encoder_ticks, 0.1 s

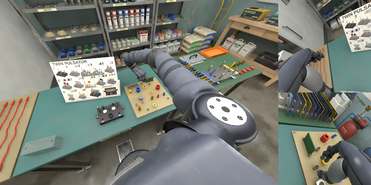R joints 86 29 -125 38 -76 104 -20, 552 -429 57, -6 -4 -100, -90 -44 7, 27, tips 15 26 125, 24 68 126, 7 68 125, -10 40 66, -22 39 60. L joints 78 49 -47 104 62 -98 40, 574 265 348, 0 0 -100, -100 0 0, 96, tips 15 12 123, 21 -106 124, 4 -106 125, -13 -107 122, -28 -104 102. Torso joints 709. Base. Head -39 51. Camera 110 -48 607, 49 -39 -78, -63 -78 0
3022,2374,630,2485,1178,3227,1825,27,15,26,125,24,68,126,7,68,125,-10,40,66,-22,39,60,2934,2611,1513,3228,2748,931,2508,96,15,12,123,21,-106,124,4,-106,125,-13,-107,122,-28,-104,102,709,0,0,2048,1606,2628

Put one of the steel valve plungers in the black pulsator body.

3007,2363,631,2464,1177,3220,1819,21,15,31,124,24,63,125,7,64,125,-10,41,66,-21,39,60,2935,2610,1513,3227,2748,931,2508,96,15,12,123,21,-106,124,4,-106,125,-13,-107,122,-28,-104,102,709,0,0,2048,1608,2628
